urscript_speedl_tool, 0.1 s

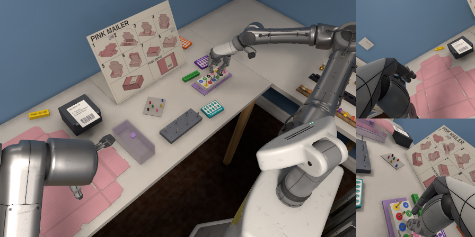R 226 891 980, -6 100 0, -100 -6 3, 3, tips 16 37 134, 17 65 135, 7 46 78, -11 44 70. L -226 642 318, 0 100 0, 83 0 -56, 104, tips 9 10 133, 25 -112 135, 6 -113 135, -11 -113 131. Camera 977, 5 78 62, 100 -7 0

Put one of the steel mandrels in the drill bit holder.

speedl(in_tool([0.104, 0.047, -0.005, 0.00, 0.02, -0.64]), a=5) # right
rq_move(247) # right
set_thumb([0.000, 0.000, 0.000]) # right
set_index([0.000, 0.000, 0.000]) # right
set_middle([0.003, 0.010, 0.015]) # right
set_ring([0.000, 0.000, 0.000]) # right
speedl(in_tool([0.000, 0.000, 0.000, 0.00, 0.00, 0.00]), a=5) # left
rq_move(0) # left
set_thumb([0.000, 0.000, 0.000]) # left
set_index([0.000, 0.000, 0.000]) # left
set_middle([0.000, 0.000, 0.000]) # left
set_ring([0.000, 0.000, 0.000]) # left
